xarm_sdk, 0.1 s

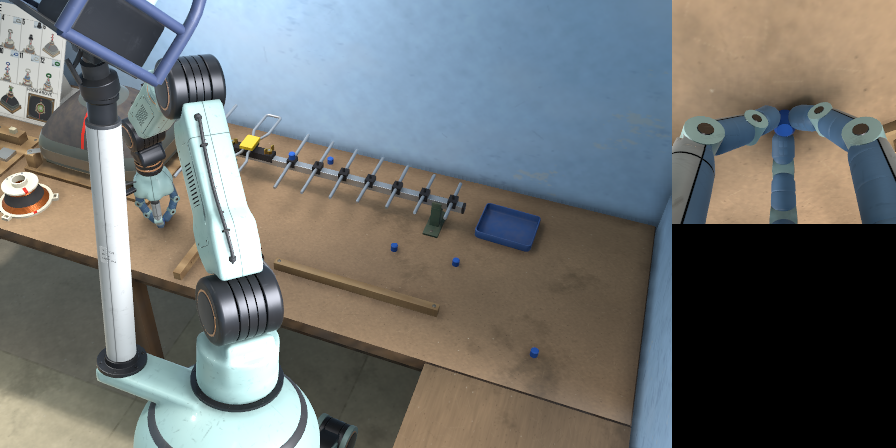R 290 399 738, 0 1 -100, 82 57 0, 10, tips 0 -12 146, 11 6 146, -13 7 146. Base. Camera -751 -471 1915, 68 28 -68, 38 -92 0
arm.set_servo_cartesian([290.3, 398.6, 738.1, 179.8, -0.4, 124.8])
arm.set_gripper_position(63)
arm.move_thumb(0.0, -12.1, 146.2)
arm.move_index(11.1, 6.4, 146.0)
arm.move_middle(-13.1, 6.9, 146.1)
base.move(0.0, 0.0, 0.0)

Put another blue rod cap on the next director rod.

arm.set_servo_cartesian([290.3, 398.6, 753.1, 179.8, -0.4, 124.8])
arm.set_gripper_position(0)
arm.move_thumb(0.0, -1.8, 141.0)
arm.move_index(-2.0, -0.8, 138.3)
arm.move_middle(-0.2, 0.9, 139.1)
